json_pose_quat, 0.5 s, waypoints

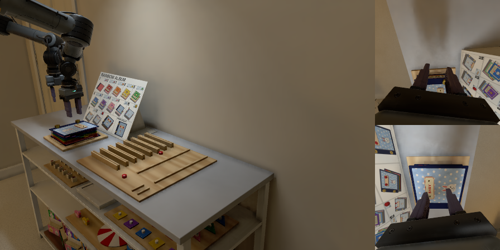R 407 -21 136, 0 0 -100, -99 -17 0, 42. L 433 187 163, 1 0 -100, 97 -26 1, 40. Base. Camera -175 -1346 555, 67 66 -34, 70 -71 -1
{"right": {"position": [0.407, -0.021, 0.136], "rotation": [0.002, -0.765, 0.644, -0.001], "gripper": 0.042}, "left": {"position": [0.433, 0.187, 0.163], "rotation": [0.002, 0.793, 0.609, 0.003], "gripper": 0.040}, "base": [0.000, 0.000, 0.000]}

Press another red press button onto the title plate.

{"right": {"position": [0.407, -0.020, 0.136], "gripper": 0.039}, "left": {"rotation": [0.001, 0.794, 0.608, 0.002]}, "base": [-0.001, -0.015, 0.000]}
